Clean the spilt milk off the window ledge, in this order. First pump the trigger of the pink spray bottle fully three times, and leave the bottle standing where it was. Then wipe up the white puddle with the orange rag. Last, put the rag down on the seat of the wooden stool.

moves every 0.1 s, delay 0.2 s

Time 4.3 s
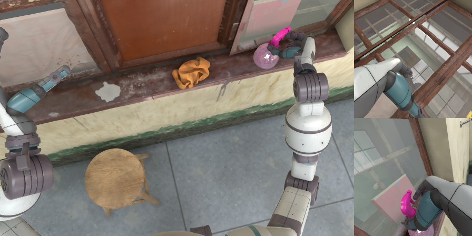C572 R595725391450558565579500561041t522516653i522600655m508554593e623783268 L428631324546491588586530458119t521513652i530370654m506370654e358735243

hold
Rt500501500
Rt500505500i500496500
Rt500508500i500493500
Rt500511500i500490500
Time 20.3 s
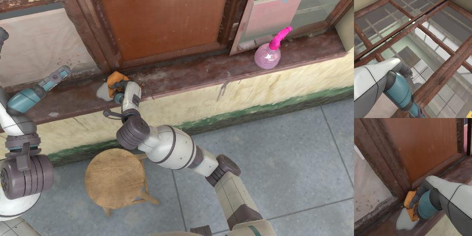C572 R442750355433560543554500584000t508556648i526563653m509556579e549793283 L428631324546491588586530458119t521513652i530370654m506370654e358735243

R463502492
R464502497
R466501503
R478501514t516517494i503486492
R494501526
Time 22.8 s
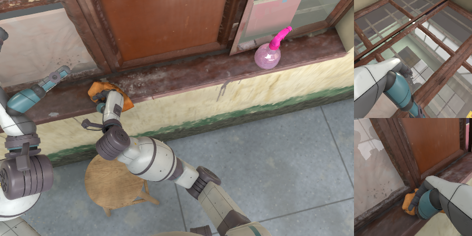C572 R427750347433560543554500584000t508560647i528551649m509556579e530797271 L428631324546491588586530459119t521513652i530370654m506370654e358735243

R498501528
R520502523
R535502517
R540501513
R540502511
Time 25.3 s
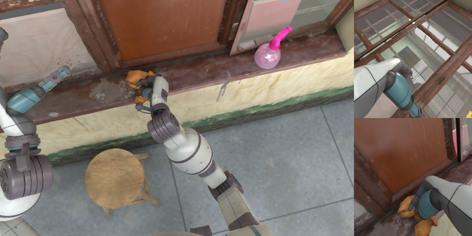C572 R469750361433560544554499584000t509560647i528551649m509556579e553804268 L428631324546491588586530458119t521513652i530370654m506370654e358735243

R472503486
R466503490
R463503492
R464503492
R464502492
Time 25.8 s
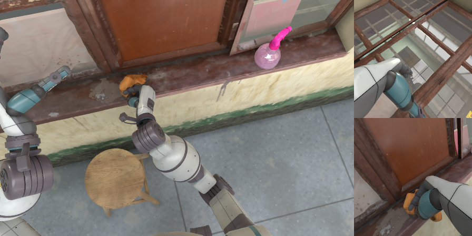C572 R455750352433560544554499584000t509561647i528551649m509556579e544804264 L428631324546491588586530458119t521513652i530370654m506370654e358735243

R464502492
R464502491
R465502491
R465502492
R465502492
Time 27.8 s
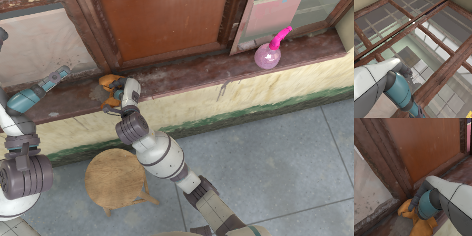C572 R443750359433560543554500584000t509560647i528551649m509556579e528802262 L428631324546491588586530458119t521513652i530370654m506370654e358735243

R540501510
R538501509
R533501508
R525501507
R516501505
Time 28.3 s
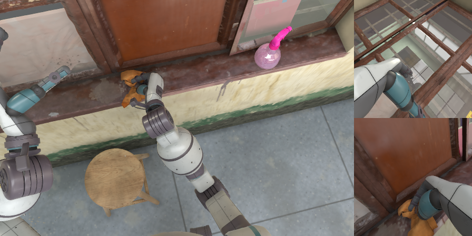C572 R466750365433560543554500584000t509560647i528551649m509556579e540805262 L428631324546491588586530458119t521513652i530370654m506370654e358735243

R508501502
hold
hold
hold
R496502494
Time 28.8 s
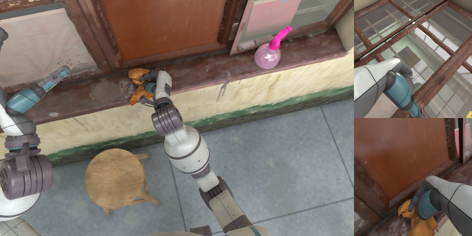C572 R471750366433560543554500584000t509560647i528551649m509556579e544805262 L428631324546491588586530458119t521513652i530370654m506370654e358735243

R490503487
R485504483
R482504482
R477504484
R473503487
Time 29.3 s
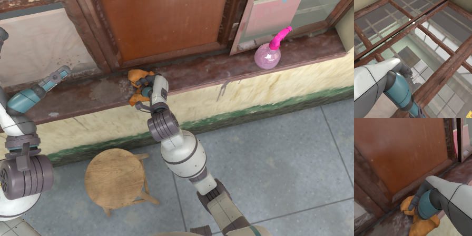C572 R469750362433560544554499584000t509561647i528551649m509556579e542806260 L428631324546491588586530458119t521513652i530370654m506370654e358735243

R468503490
R466503491
R465502492500500501500
R465502492
R466502492
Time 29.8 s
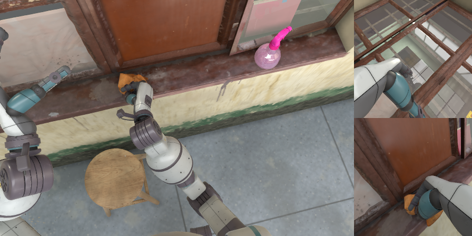C572 R453750355433561544554499584000t509561647i528551649m509556579e532806256 L428631324546491588586530458119t521513652i530370654m506370654e358735243

R466502492
R466502492
R465502492
R465501492
R465501492
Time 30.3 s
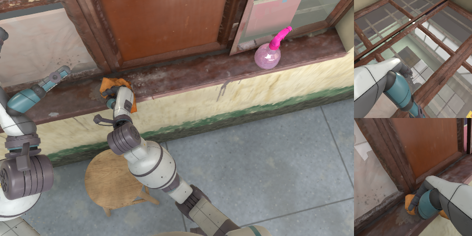C572 R436750351433560544554499584000t509561647i528551649m509556579e520803253 L428631324546491588586530459119t521513652i530370654m506370654e358735243

R466501494
R467501495
R484501502
R506502511
R524502514
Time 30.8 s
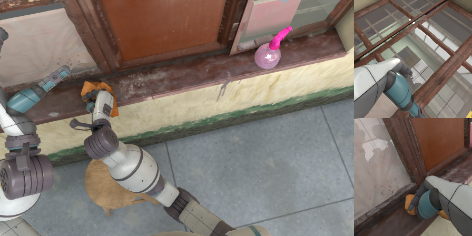C572 R419750347433560543554500584000t508561647i528551649m509556579e508799250 L428631324546491588586530458119t521513652i530370654m506370654e358735243

R534502513 L501500501
R538502511
R539502510
R539502510
R539502510
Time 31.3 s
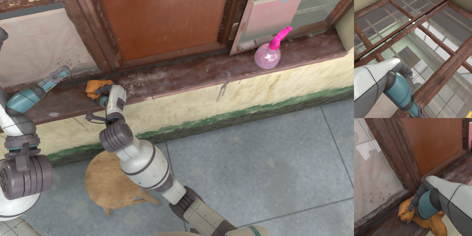C572 R431750353433560543554500584000t509560647i528551649m509556579e513801252 L428631324546491588586530458119t521513652i530370654m506370654e358735243

R540502510 L500501501
R539502510
R539502510
R539502510
R538502510
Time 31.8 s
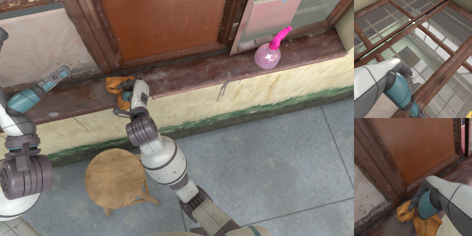C572 R453750358433560543554500584000t509560647i528551649m509556579e523805252 L428631324546491588586530458119t521513652i530370654m506370654e358735243

R536502509
R529501507
R520502505
R511502503
hold
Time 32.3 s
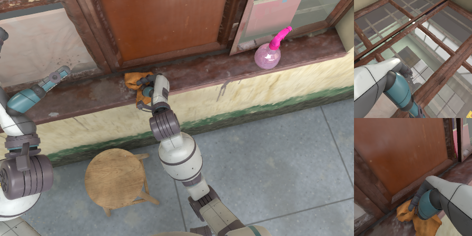C572 R470750363433560543554500584000t509560647i528551649m509556579e533807253 L428631324546491588586530458119t521513652i530370654m506370654e358735243

R503502501
hold
hold
hold
hold
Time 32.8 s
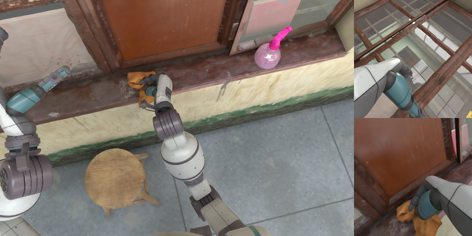C572 R472750363433560543554500584000t509560647i528551649m509556579e534807254 L428631324546491588586530458119t521513652i530370654m506370654e358735243

hold
hold
hold
hold
hold
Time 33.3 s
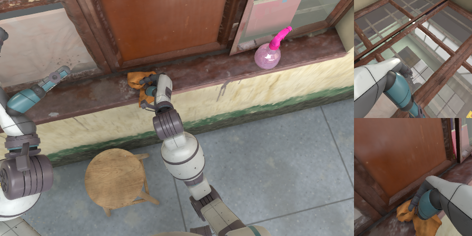C572 R472750363433560544554500584000t509560647i528551649m509556579e534807254 L428631324546491588586530458119t521513652i530370654m506370654e358735243

R501490499e511496515
R501478496e519491531
R500465488499499499500e525483544
R496461478499498498500e529477551
R490468465499497497500e530475549
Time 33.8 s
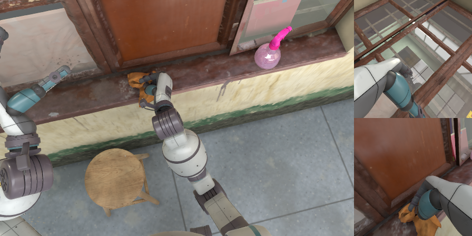C572 R472744362433560544554500584000t508560647i528551649m509556579e538806260 L428631324546491588586530458119t521513652i530370654m506370654e358735243

R485482455497496496500e528476542
R482494450497496495500e523477535
R480502449497496495500e506486519
R479510450496495495500e490498502
R477517452496494495500e484505492
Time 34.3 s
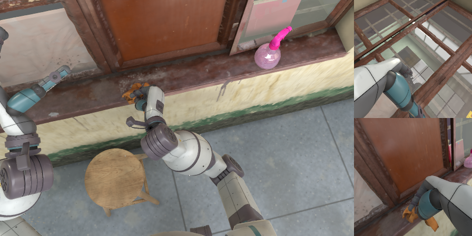C572 R466733340435565540551498586000t508561647i528551649m509556579e552794283 L428631324546491588586530458119t521513652i530370654m506370654e358735243

R477525456496495495500e486510484
R477532461497495495500e487516475
R477537465497495495500e492518472
R478541469497496495500t515513496i501491495e499516474
R479544474497497496500t514509498i500495497m500500499e505514476
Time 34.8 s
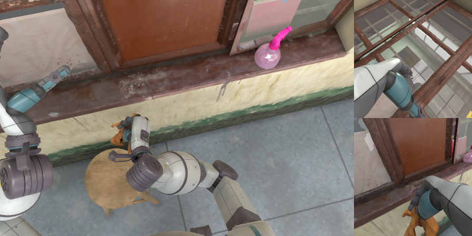C572 R454746316439573531543498590000t508561647i528551649m509556579e547797277 L428631324546491588586530458119t521513652i530370654m506370654e358735243

R480546477497497496500t514503501i499501500e508514476
R480547479498496496500t514500502i499503501e509513477
R480547479498496497500e509512478
R481548479498497497500t515501502i500501501e508511480
R481547480498497497500t515504500i500498499m500499500e506510481
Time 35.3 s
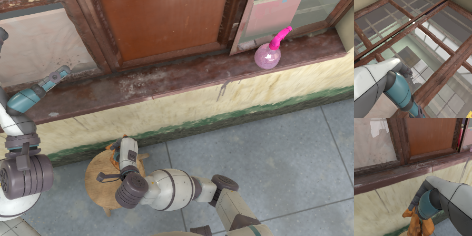C572 R443771302443579524538498593000t508561647i527553649m509557578e549805264 L428631324546491588586530458119t521513652i530370654m506370654e358735243

R481548481498497497500t515503501i500499500e505509481
R482548482498497497500t515505500i500498499e506507482
R485550483498497497500t515507499i501495498e507507483
R487550485498497498500t515510497i501493496e508506484
R490547489499498498500t516513496i502490495e509505486
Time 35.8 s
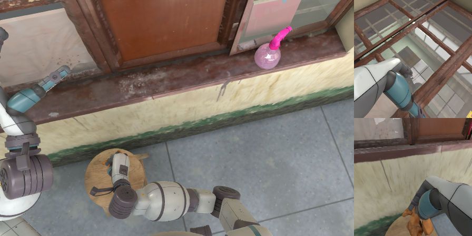C572 R433797292447583519533499595000t508561647i527552649m509556579e553810254 L428631324546491588586530458119t521513652i530370654m506370654e358735243

R493542492499499499500t516516495i502488493e508504488
R495541494499499499500e509504490
R496540495e508503491
R497540497i502488493e508503492
R499540497e508503492
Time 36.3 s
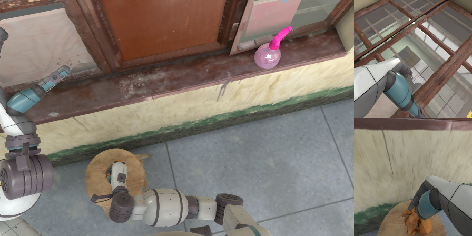C572 R428822286450585516530500595000t508561647i528552649m509556579e557813247 L428631324546491588586530458119t521513652i530370654m506370654e358735243

R500539499e508502493
R500537500e507501494
R501530500e505501495
R501520499e503501497
R500510500t516513496i502490495e501500499
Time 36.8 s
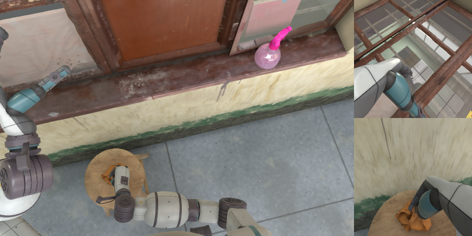C572 R427843286450585516530500595000t508561647i528552649m509556579e561814243 L428631324546491588586530458119t521513652i530370654m506370654e358735243

R500503500t515507499i500496498m500500499
Rt514500502i499503502
hold
Rt510501501
Rt511493503i498510503m500500502
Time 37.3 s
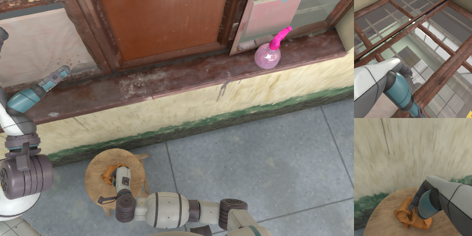C572 R428847285449585516530500595000t507560647i527553650m509557578e562814242 L428631324546491588586530458119t521513652i530370654m506370654e358735243

Rt509479505i496524505m500498508
Rt509473506i495534505m500499509
Rt515468506i495533505m500499511
Rt510479502i497522501m500498506
Rt505490501i499508500m500499505
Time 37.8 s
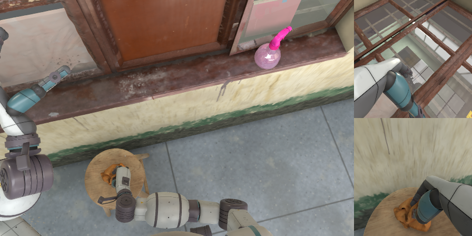C572 R428847285449585516530500595006t515540652i524577654m509555586e562814242 L428631324546491588586530458119t521513652i530370654m506370654e358735243

Rt501498500
Ri500499500
hold
R501498500t500499500i500501500
R504491499t500496500i500504500
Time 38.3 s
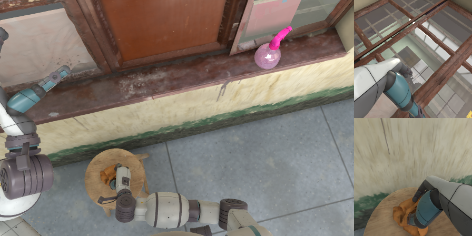C572 R427847285449585516530500595025t522526653i522590655m509554592e562814242 L428631324546491588586530458119t521513652i530370654m506370654e358735243

R508484497t500492500i500508500
R511479496t500490500i500510500
R512476496t500488500i500511500e508499503
R512475497t500488500i500511500e507498505
R511474498e505499504
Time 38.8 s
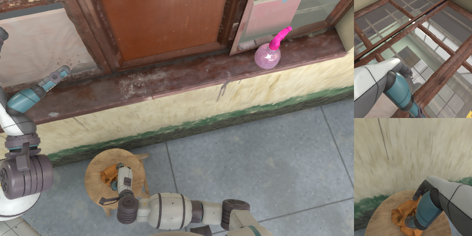C572 R431841284449585516530500595035t522520653i522597655m509554592e564814241 L428631324546491588586530458119t521513652i530370654m506370654e358735243

R510469497i499504500e503499504
R511464496e501499505
R511458497e498498506
R511456497e495498507
R510459497e493498507
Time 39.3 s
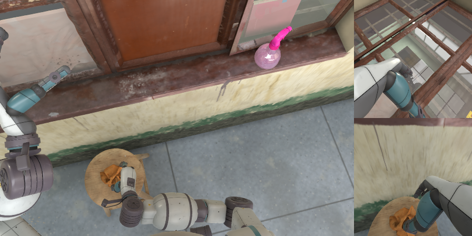C572 R438822282449585516530500595052t522508653i521608655m509554592e567814244 L428631324546491588586530458119t521513652i530370654m506370654e358735243

R508466497e492499506
R505475498e493499505
R503484499
R502492500
hold
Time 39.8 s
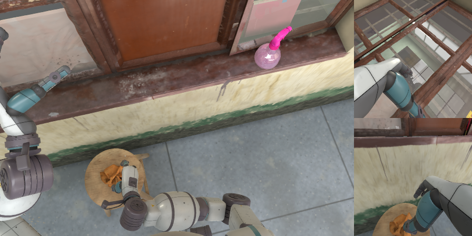C572 R442804281449585516530500595053t522508653i521608655m509554592e564813247 L428631324546491588586530458119t521513652i530370654m506370654e358735243

hold
hold
hold
hold
hold
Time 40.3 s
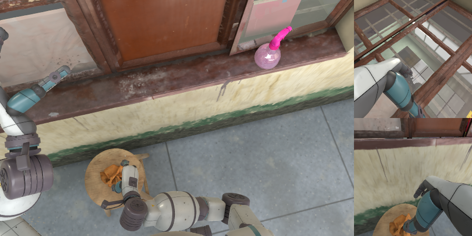C572 R443803281449585516530500595053t522508653i521608655m509554592e563813247 L428631324546491588586530458119t521513652i530370654m506370654e358735243

hold
hold
hold
hold
hold
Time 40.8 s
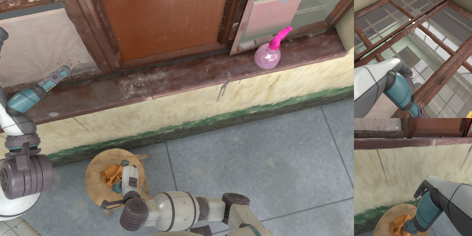C572 R443803281449585516530500595053t522508653i521608655m509554592e563813247 L428631324546491588586530458119t521513652i530370654m506370654e358735243

hold
hold
hold
hold
hold
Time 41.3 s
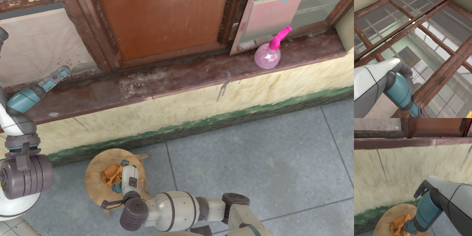C572 R443803281449585516530500595053t522508653i521608655m509554592e563813247 L428631324546491588586530458119t521513652i530370654m506370654e358735243

done
